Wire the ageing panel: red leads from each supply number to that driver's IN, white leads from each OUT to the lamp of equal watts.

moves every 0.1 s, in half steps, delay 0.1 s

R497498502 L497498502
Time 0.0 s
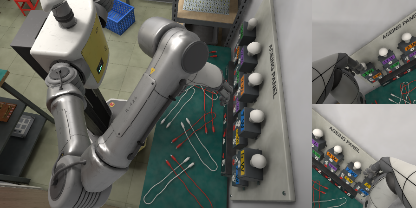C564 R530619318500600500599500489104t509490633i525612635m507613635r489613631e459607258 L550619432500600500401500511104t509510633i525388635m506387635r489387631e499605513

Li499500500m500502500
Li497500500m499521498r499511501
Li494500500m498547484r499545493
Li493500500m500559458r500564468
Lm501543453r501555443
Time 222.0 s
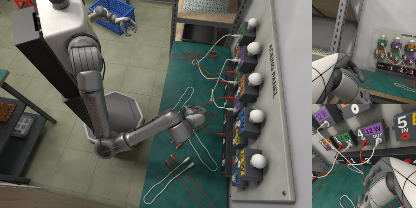C564 R543722354488559580599516503011t517532622i518570623m507547580r489543571e441718306 L458732495548552429414542473011t517468622i518430624m507453580r489456571e332725491

R481554451485474483500
R484570456486476485500
R487584461487480487500e495508508
R490590464488482488500
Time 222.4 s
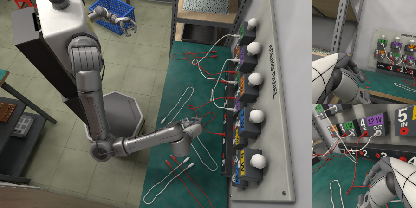C564 R539740342481569570597505522011t517532622i518570623m507547580r489543571e437716304 L458732495548552429414542473011t517468622i518430624m507453580r489456571e332725491

R493586469491484489500
R494564478493488493500
R494540487494494494500
R496518493
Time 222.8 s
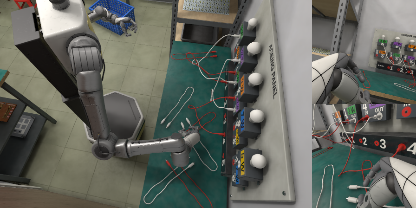C564 R538754337479573565595500531011t517532622i518570623m507547580r489543571e438718305 L458732495548552429414542473011t517468622i518430624m507453580r489456571e332725491

hold
R498498501
hold
hold
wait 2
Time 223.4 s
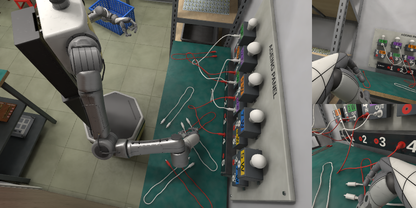C564 R538755336479574564595500531011t517532622i518570623m507547580r489543571e438718305 L458732495548552429414542473011t517468622i518430624m507453580r489456571e332725491

R497496502
hold
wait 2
R496502509500498500500
R494508520
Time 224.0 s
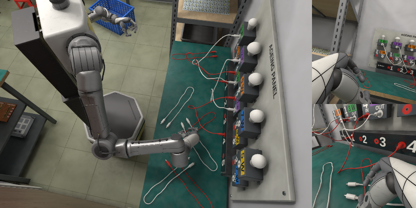C564 R538756337479574564595500531011t517532622i518570623m507547580r489543571e438718306 L458732495548552429414542473011t517468622i518430624m507453580r489456571e332725491

R489516532
R486522539
R487524536
R490524530500498500500
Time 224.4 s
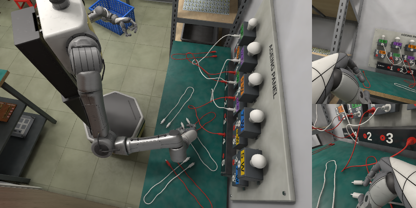C564 R536760343479574564595500532011t517532622i518570623m507547580r489543571e436720308 L458732495548552429414542473011t517468622i518430624m507453580r489456571e332725491

R494524518
R497522507
R497516499
R499510498
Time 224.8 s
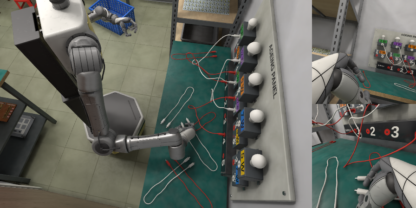C564 R535765346478574563595500532011t517532622i518570623m507547580r489543571e436723311 L458732495548552429414542473011t517468622i518430624m507453580r489456571e332725491

R498504501
R498502501r500500501
hold
Rt500501500i500499500
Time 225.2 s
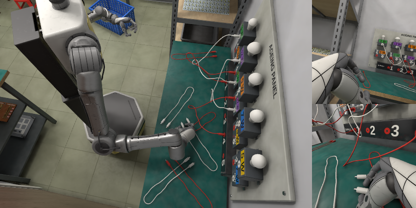C564 R535766346478574563595500532011t517532622i518570623m507547580r489543571e436723311 L458732495548552429414542473011t517468622i518430624m507453580r489456571e332725491

Rt500504500i500496500
hold
Ri500495500
Rt501504500i501495500
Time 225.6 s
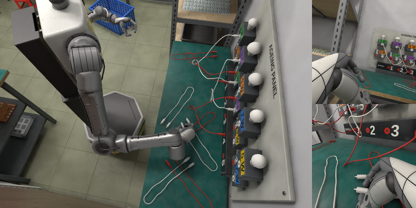C564 R535766346478574563595500532007t517535622i518567623m507547580r489543571e436723311 L458732495548552429414542473011t517468622i518430624m507453580r489456571e332725491

hold
Rt501504500i501495500
Rt500501500i500495500
Rt500504499i500496498r500501499
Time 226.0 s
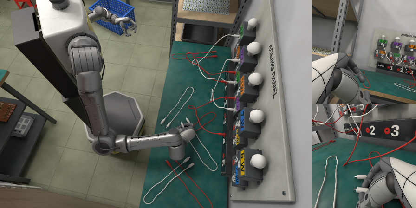C564 R535766346478574563595500532002t517537622i519563624m507547580r489543571e436723311 L458732495548552429414542473011t517468622i518430624m507453580r489456571e332725491

Rt501509497i501491495m500500497r500500497
Rt501514495i502487493
Rt501513496m500500496r500500497
Rt501512496m500500497r500500497
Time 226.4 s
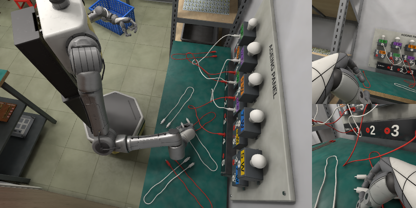C564 R535766346478574563595500532000t518538621i519561623m507547577r489543569e436723311 L458732495548552429414542473011t517468622i518430624m507453580r489456571e332725491

Rt501512496m500500497r500500497
Rt501512496m500500497r500500497
Rt501512496m500500497r500501497
R498494501t501512496m500500497r500501497
R497484499t501512496m500500497r500501497
R499464494500504500500t501510497i502490496m500500497r500501497
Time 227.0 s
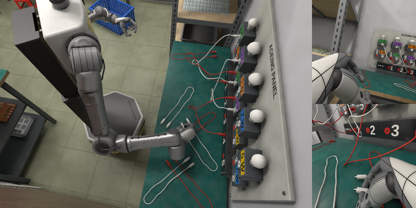C564 R535765346478574563595500532000t518538622i519561623m507547572r489544563e436723311 L458732495548552429414542473011t517468622i518430624m507453580r489456571e332725491

R496446486501506502500t500506498i501494497m500500497
R492428476503512505500t500505499i501495498m500501498r500501499
R492418468506518506500t500505499r500502499e477484479
R493428466508522509500t500506498i501494497e477488486
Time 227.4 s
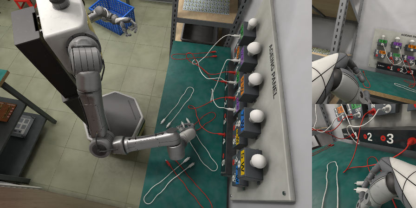C564 R534753342481573566597502525001t518538622i519562624m507548568r489546561e432719306 L458732495548552429414542473011t517468622i518430624m507453580r489456571e332725491

R497444472509526511500t500507497i501493496
R501462478509530511500t501509497i502491496
R504474483510534513500t501510497i502490495
R504478483510534513500t501511497i502489495
